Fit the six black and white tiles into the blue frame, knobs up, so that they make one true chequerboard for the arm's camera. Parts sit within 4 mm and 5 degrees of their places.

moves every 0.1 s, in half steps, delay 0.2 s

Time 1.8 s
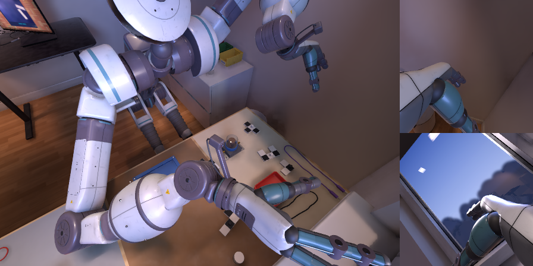C551 R553582269600502504505466406119t521486652i530630654m506630655e404655279 L600599390558575468451500413119t521513652i530370654m506370654e576518483

hold
B497501500
B489505500
B477511500
B466516500
B456521500
B449524501
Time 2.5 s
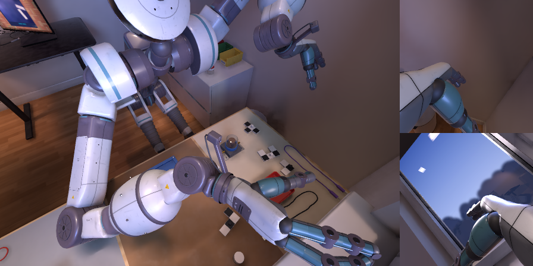C551 R551583277600502505505466406119t521486652i530630654m506630655e402655288 L598599398558575468451501413119t521514652i530370654m506370654e574518492

B444526500
B441528500
B440528500
B442527501
B446526501
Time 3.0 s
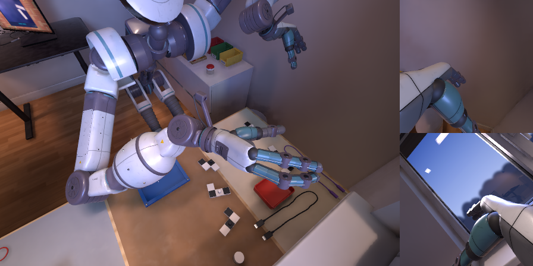C551 R544582306600502505505466406119t521486652i530630654m506630655e396655313 L591599427558575468451500413119t521514652i530370654m506370654e568518518

B452523500
B459519500
B469514500
B480509500
B492504500
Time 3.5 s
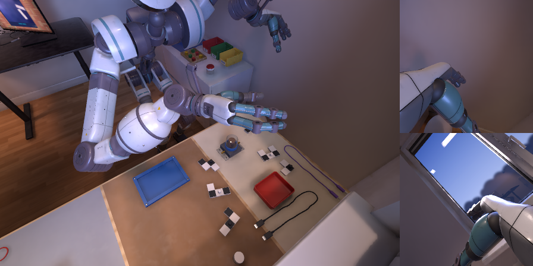C551 R538581337600502505505465406119t521486652i530630654m506630655e389655346 L584599458558575467451500413119t521513652i530370654m506370654e561518551

hold
hold
hold
hold
hold
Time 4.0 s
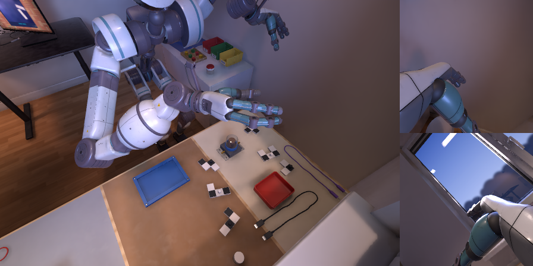C551 R538582337600502505505466406119t521486652i530630654m506630655e389655348 L584599459558575468451500413119t521514652i530370654m506370654e560518553

hold
hold
hold
hold
hold
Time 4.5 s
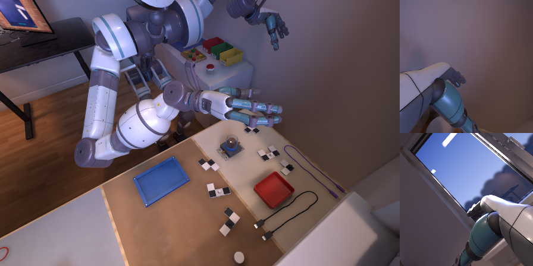C551 R537582338600502505505466406119t521486652i530630654m506630655e389655348 L584599459558575468451500413119t521514652i530370654m506370654e560518553

Rm500499500
Ri498500500m500485501
Ri495500500m500447484
Ri493500499m502431455
Ri494500499m503448446
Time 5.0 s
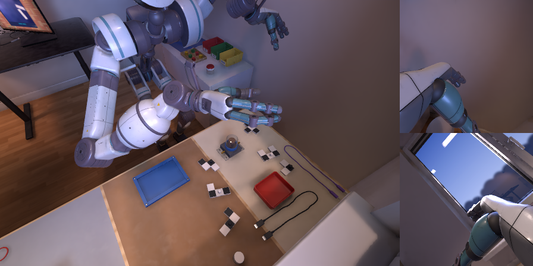C551 R537582338600502505505466406117t521486652i529630654m506619655e389655348 L584599459558575468451500413119t521514652i530370654m506370654e560518553

Rm502479462
hold
Rm500499492
hold
Rm500500496
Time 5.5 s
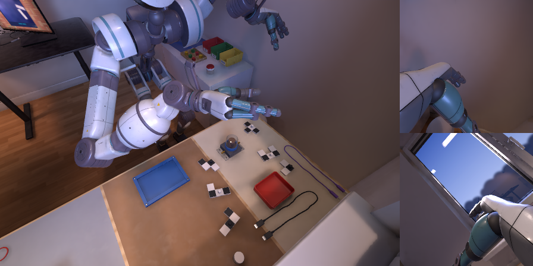C551 R537582338600502505505466406085t521486652i522629653m508554597e389655348 L584599459558575468451500413119t521514652i530370654m506370654e560518553

R501500502
R504498505
R508496507498498501500
R512494511498496501500e503482490
R515494516497494502500e503476488
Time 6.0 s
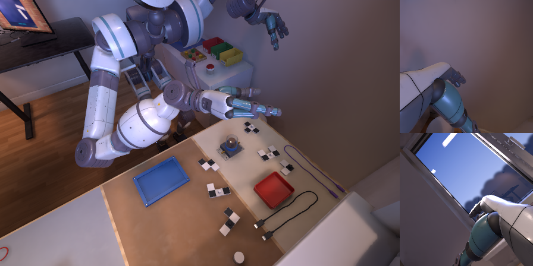C551 R538582339600503505506465406085t521486652i522629653m508554593e389655348 L584599459558575468451500413119t521514652i530370654m506370654e560518553

R518492519497494502500e507474487
R522490521497494502500e509472485
R524490524495492504500e510466484
R526490526495492507500e509460483
R527490527495492507500e511456481
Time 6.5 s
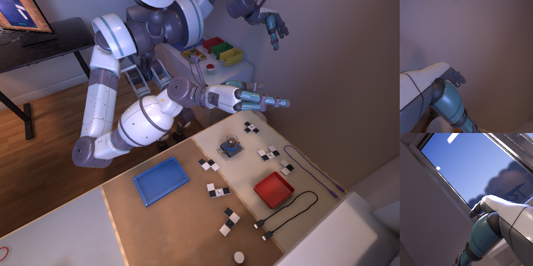C551 R543580344599505510511463408085t521486652i522629653m508554593e391650345 L584599459558575468451500413119t521514652i530370654m506370654e560518553

R529488530494492505500e512452480
R531490532495490507500e511448481
R529490533493490508500e511442481
R528490532492490509500e508438481
R526494530492490509500e509436483
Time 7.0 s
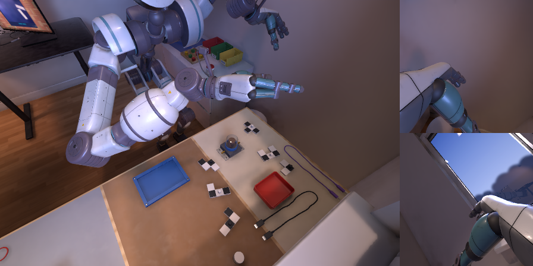C551 R551577353598511518521459411085t521486652i522629653m508554593e395635340 L584599459558575468451500413119t521514652i530370654m506370654e560518553

R527494527493492511500e509432483
R526496526493492511500e505428483
R524494524493492511500e504424486
R521496519492494512500e504424489
R517498515492496512500e500422490
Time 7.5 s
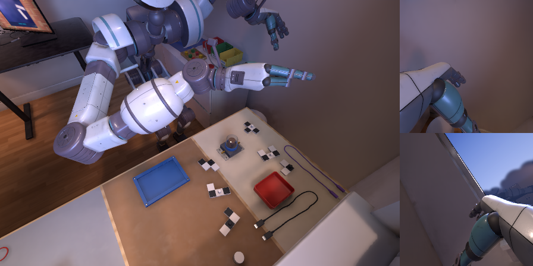C551 R558576360595520524530455416085t521486652i522629653m508554593e397622336 L584599459558575468451500413119t521514652i530370654m506370654e560518553

R515498509492496512500e497422492
R514498504492496512500e493420495
R510498500492498512500e493420498
R506498495492500512500e493424501
R504496492493500511500e490424503
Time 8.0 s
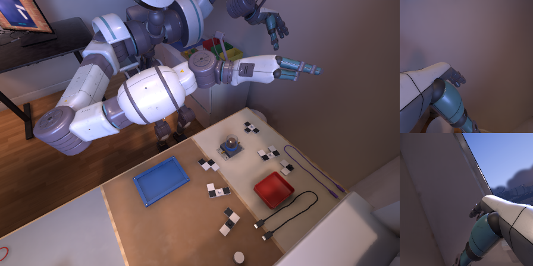C551 R562576363592531526538453421085t521486652i522629653m508554593e398602334 L584599459558575468451500413119t521514652i530370654m506370654e560518553

R501496489493502511500e492424506
R499496483493502511500e485426507
R497494480493502511500e486432508
R494492477495504509500e486434511
R493490475495506509500e487434513
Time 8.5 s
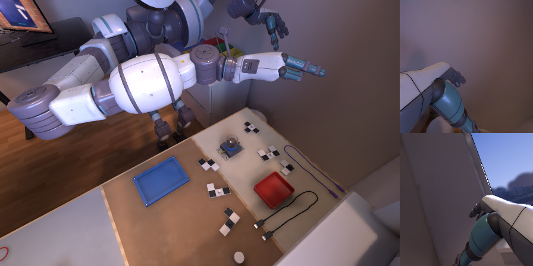C551 R563576359588541522542451424085t521486652i522629653m508554593e395581335 L584599459558575468451500413119t521514652i530370654m506370654e560518553

R492496473495506509500e484442512
R489490473495504507500e484442515
R489488473497504505500e483450514
R487488474497506505500e486454514
R487490474497506505500e486458514
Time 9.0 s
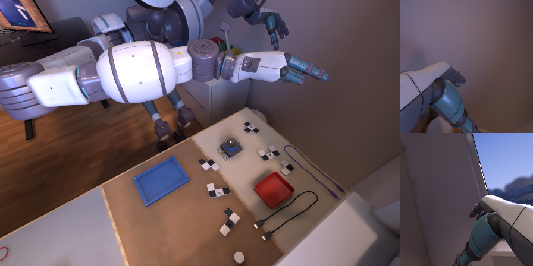C551 R560573352587547517542450424085t521486652i522629653m508554593e390566338 L584599459558575468451500413119t521514652i530370654m506370654e560518553

R489490476497506505500e487464513
R489490480498504504500e487472510
R490490485498504504500e490472510
R492494486e492476509
R493494488498502501500e493482508
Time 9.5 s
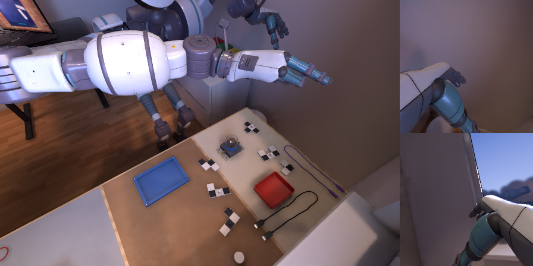C551 R557571346585551512540450423085t521486652i522629653m508554593e387557341 L584599459558575468451500413119t521514652i530370654m506370654e560518553

R495496491498502501500
R498498494
hold
hold
hold
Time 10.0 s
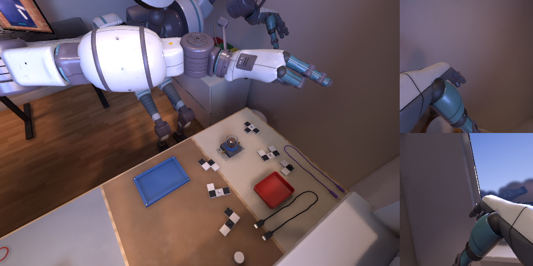C551 R556570344585552510540450423085t521486652i522629653m508554593e386555343 L584599459558575468451500413119t521514652i530370654m506370654e560518553

hold
R504516502492494503500t500503501i500489502e502518493
R508534504484486505500t500507501i500486502e502536486
R511550504479480506500t500509501i500485501
R512558506476476509500t500510500i500489500
R515562509473474508500t500510500i500490500
R516558510473472508500t500510500i500490500
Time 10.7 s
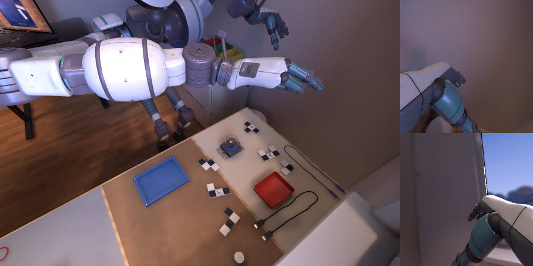C551 R558578345581557513550443434068t522495653i522613654m508554593e387560341 L584599459558575468451500413119t521514652i530370654m506370654e560518553

R515558509473474508500t500511500i500489500
R513558507473474508500t500511500i500489500
R513560507473474508500t500511500i500489500
R512560508475474510500t500511500i501490500
R512562508473474511500t500511500i501489500
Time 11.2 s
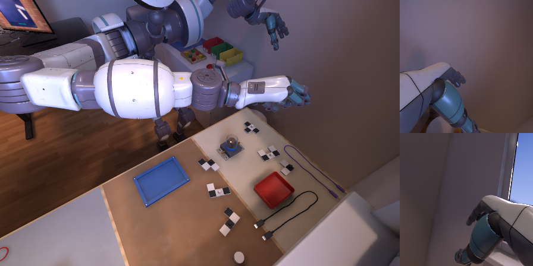C551 R561594347573567515567435464043t522511653i522596654m508554593e390564339 L584599459558575468451500413119t521514652i530370654m506370654e560518553

R513558510472474510500t500510500i501489500
R513560510473474508500t500510500i500496500
R513560507475474510500t500510500i500496500
R512560508475474510500t500502500i499500500e537502501
R513558510472474510500t500504499i501492499m500500499e540504502
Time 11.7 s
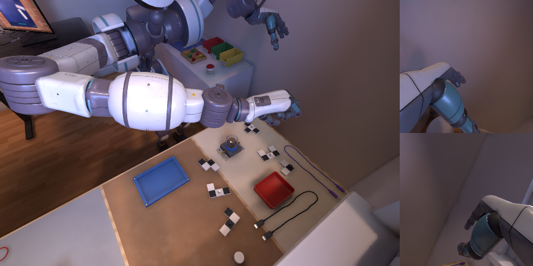C551 R564611350563576514577436498020t521528653i523583655m508554593e398565339 L584599459558575468451500413119t521514652i530370654m506370654e560518553

R512562508472474510500t500501500i500499500m501500500
R513560510473474511500t500504500m500500501
R512562511475476510500m500500501
R512560511473476508500t500505499i501494499m500500499
R510560510472474510500t501513497i502486496m500500496
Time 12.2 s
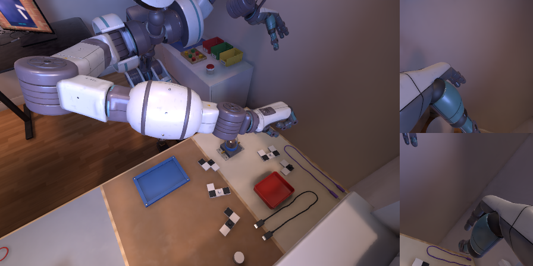C551 R567627352553584507579447532014t522533653i523580655m509554593e409566339 L584599459558575468451500413119t521514652i530370654m506370654e560518553

R512560511473474511500t500499500i500501500m500501500
R512562511473474511500t499497501i499507502m500500502
R512562511472474510500
R512562511472476510500
R510562510473476511500
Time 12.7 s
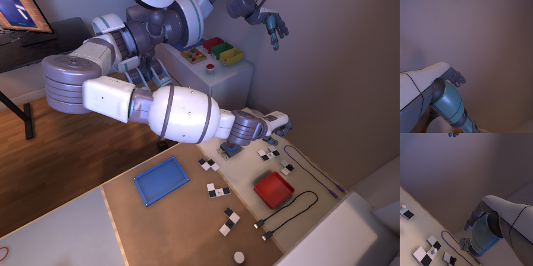C551 R570646355545589496570468564011t521536653i523580655m509554593e423567342 L584599459558575468451500413119t521514652i530370654m506370654e560518553

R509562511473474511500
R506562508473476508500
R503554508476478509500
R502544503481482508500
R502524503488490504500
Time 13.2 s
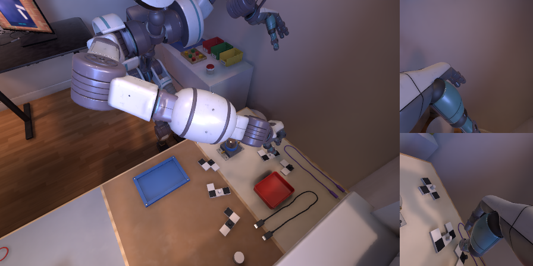C551 R572661356541590485556488582012t521535653i523580655m509554593e434568345 L584599459558575468451500413119t521514652i530370654m506370654e560518553

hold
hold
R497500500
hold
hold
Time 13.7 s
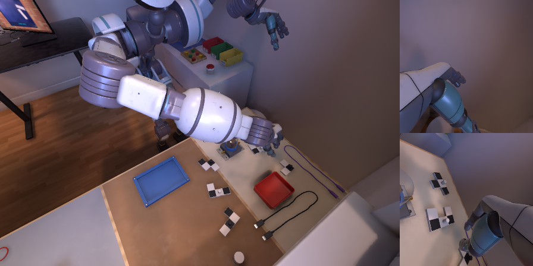C551 R572665357539590481551496586012t521535653i523580655m509554593e439568347 L584599459558575468451500413119t521514652i530370654m506370654e560518553

R492490509500496500500
R479482519500490500500
R462484536501482502500
R452496546501480502500
R458510541501482502500
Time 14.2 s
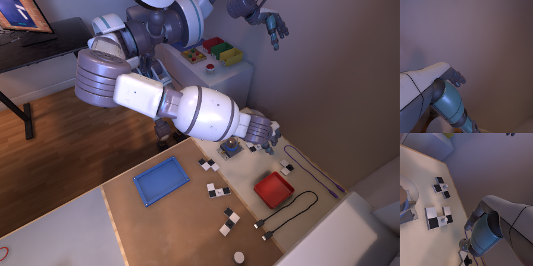C551 R569663359540590483547496588012t521535653i523580655m509554593e437567346 L584599459558575468451500413119t521514652i530370654m506370654e560518553

R473518527501486502500
R487514513501492502500
R497506502
hold
R498500501
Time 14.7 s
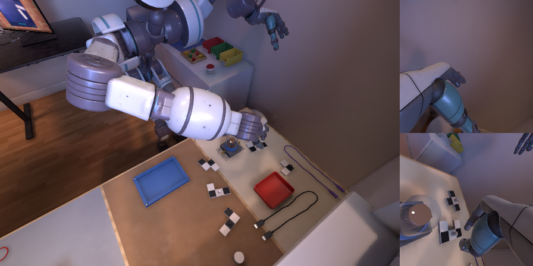C551 R561665367541590488536496593012t521535653i523580655m509554593e432568344 L584599459558575468451500413119t521514652i530370654m506370654e560518553

R498500501
R497506502
R494514505500498500500
R492522506
R495524507
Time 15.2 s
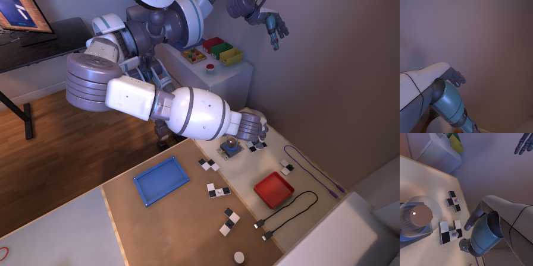C551 R560667368541590488535496593012t521535653i523580655m509554593e432569344 L584599459558575468451500413119t521514652i530370654m506370654e560518553

R498524504
R498520501t500502500i500497500
R500514500t500505500i500494500
R500508500
R500504500t500504500i501494500
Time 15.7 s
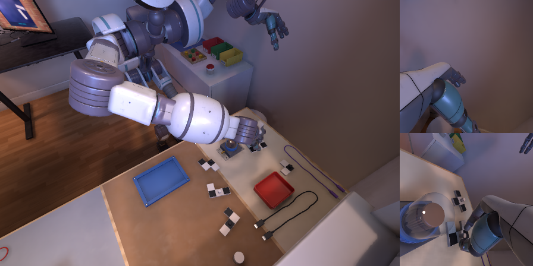C551 R560672369541590489535496594008t521537653i523578655m509554593e432572343 L584599459558575468451500413119t521514652i530370654m506370654e560518553

Rt500504500i501494500
Rt500504500i501493499
Rt500499500i501493500
Rt501500500
Rt501504499i501495498m500500499
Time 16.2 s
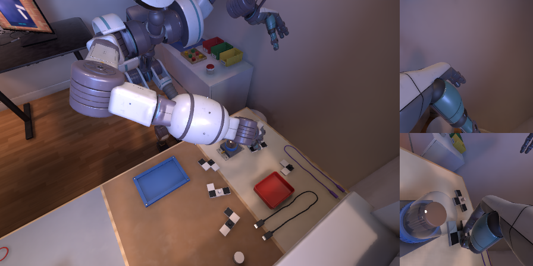C551 R560672369541590489535496594001t521541653i524571656m509554593e432572343 L584599459558575468451500413119t521514652i530370654m506370654e560518553

R500502500t501509498i501494497m500499496
hold
Rt501510498i501493498m500500496
Rt501509498m500500496
R500498500m500500496
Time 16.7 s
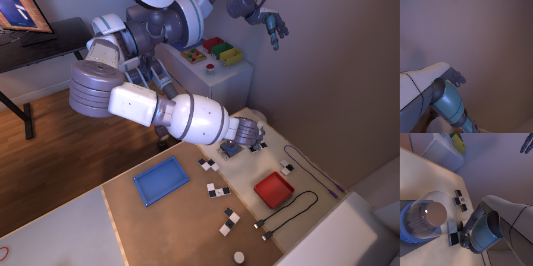C551 R560673369541590489535496594000t521541653i524569655m509553590e432572343 L584599459558575468451500413119t521514652i530370654m506370654e560518553

R500494500
R501484502m500500496
R501476502
R500474500m500500497
R499478498m500501497
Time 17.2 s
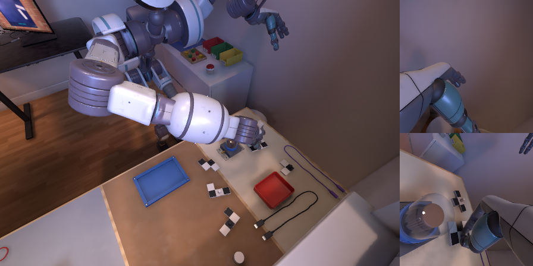C551 R560670369541590489535496594000t521542653i524569656m509554583e432571343 L584599459558575468451500413119t521514652i530370654m506370654e560518553

R502488499
hold
hold
hold
hold
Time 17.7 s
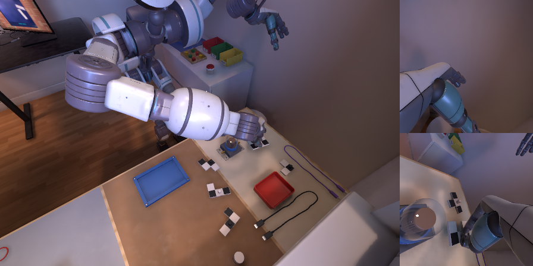C551 R560667369541590489535496594000t521542653i524569656m509555580e431569343 L584599459558575468451500413119t521514652i530370654m506370654e560518553

Re494520492
Re486538486
Re481546482
Re483548485
R500498500e483552485
Re484554487
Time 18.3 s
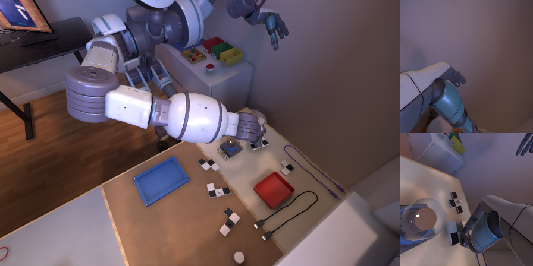C551 R560667369541591489535496594000t521542653i524569656m509555580e429575341 L584599459558575468451500413119t521514652i530370654m506370654e560518553

Re486556488
Re487558490
R501500502e488564492
Re487568493
Re489566496
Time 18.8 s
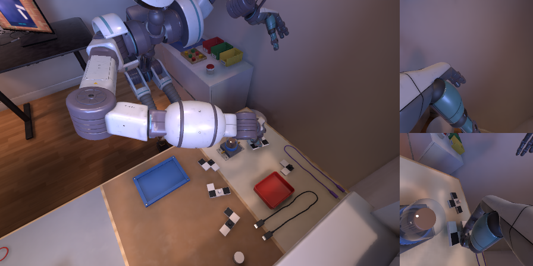C551 R560667369541591489535496594000t521542653i524569656m509555580e424589338 L584599459558575468451500413119t521514652i530370654m506370654e560518553

Re492566499
Re493564501
Re495568504
Re498572507
Re500570510
